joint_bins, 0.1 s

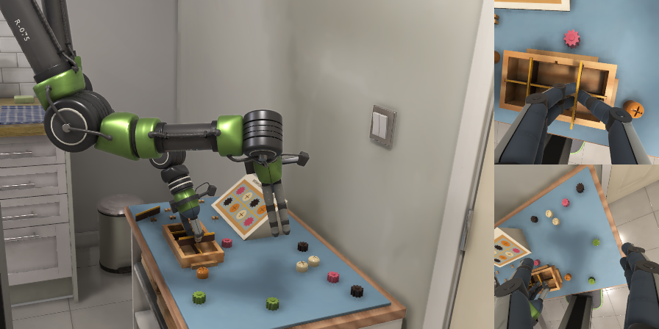R joints 12 19 78 56 -93 79, 628 -205 249, 25 23 -94, 0 -97 -24, 126, tips 0 -75 146, 12 74 147, -12 74 147. L joints -31 -1 77 13 -42 127, 464 19 68, 24 23 -94, 34 -93 -14, 0, tips 0 7 144, 12 -6 146, -12 -7 146. Torso joints 842. Base. Camera 441 -1228 683, 11 94 -31, 99 -10 5

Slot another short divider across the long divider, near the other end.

128 128 128 128 128 128 255 128 128 128 128 128 128 128 128 128 128 129 126 128 130 128 0 128 128 128 128 128 128 128 128 128 128 128 128 128
